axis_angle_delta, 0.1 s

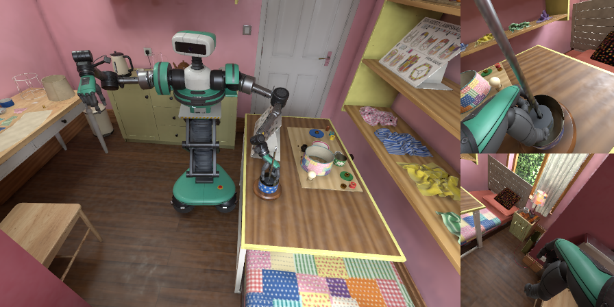R 417 -411 1205, -1 17 -99, 100 10 1, 39, tips 15 10 125, 15 83 126, 6 44 74, -10 40 66, -21 39 59. L 553 395 862, 36 -13 -92, -33 -94 0, 31, tips 16 -15 125, 15 -77 125, 6 -45 63, -10 -42 56, -22 -42 51. Base. Camera 1343 130 1705, -77 5 -64, 4 100 3

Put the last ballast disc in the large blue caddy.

right position: -0.1 0.0 0.0; gripper: 3.9; thumb: 0.0 0.0 0.0; index: 0.0 0.1 0.0; middle: 0.0 0.0 0.0; ring: 0.0 0.0 0.0; little: 0.1 0.0 0.0
left position: 0.0 0.0 -0.3; rotation: 0.77 -0.34 0.54 0.1; gripper: 1.6; thumb: 0.0 -1.2 -0.1; index: 0.1 1.1 -0.1; middle: 0.0 0.0 0.0; ring: 0.0 0.1 0.1; little: 0.1 0.0 0.1
base: 0.0 0.0 0.0
